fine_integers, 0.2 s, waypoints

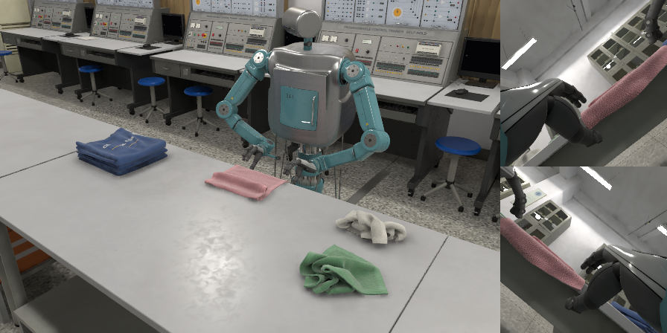R 394 -100 790, 87 13 -47, 47 7 88, 66, tips 15 6 125, 21 87 126, 4 87 125. L 405 121 788, 87 -12 -47, -47 6 -88, 66, tips 15 -6 125, 21 -87 126, 4 -87 125. Base. Camera 1808 939 1598, -73 -53 -42, -59 81 0
39352,-9994,79011,14574,16986,10140,6605,1502,625,12451,2130,8748,12560,405,8714,12509,40479,12122,78832,-14699,16837,-10119,6571,1521,-634,12458,2097,-8714,12561,371,-8695,12527,0,0,0

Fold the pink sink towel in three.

39969,-9968,79018,14575,16983,10144,6639,1508,598,12448,2125,8770,12559,412,8785,12506,41084,12145,78738,-14699,16836,-10117,6593,1540,-581,12450,2089,-8679,12549,376,-8717,12530,51,2,0
